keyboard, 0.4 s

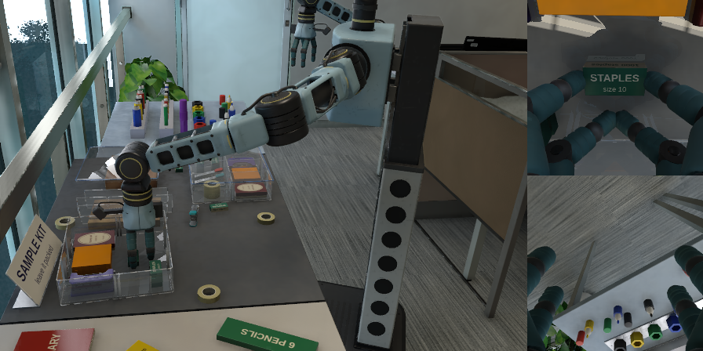R 160 389 1830, 0 100 0, -41 0 -91, 90, tips 19 -53 131, 19 53 131, -19 53 131, -19 -53 131. L -241 632 924, 0 100 0, -24 0 97, 40, tips 19 28 130, 19 -29 131, -19 -5 130, -19 6 130. Base. Camera 1451, 2 42 91, 100 -4 0

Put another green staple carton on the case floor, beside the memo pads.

L> z12 thumb 0 20 3 index 0 -27 5 middle 0 -26 8 ring 0 26 8
